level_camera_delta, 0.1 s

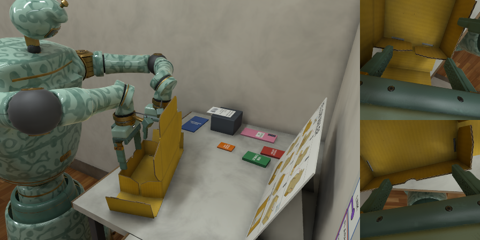R -157 473 718, 7 100 -2, -24 0 -97, 110. L -75 474 833, -10 99 -6, -97 -8 22, 94. Base. Camera 1335, 0 43 90, 100 -1 0

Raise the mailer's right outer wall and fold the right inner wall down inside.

R502513500500500500500 L507511498501501506460 B500500500
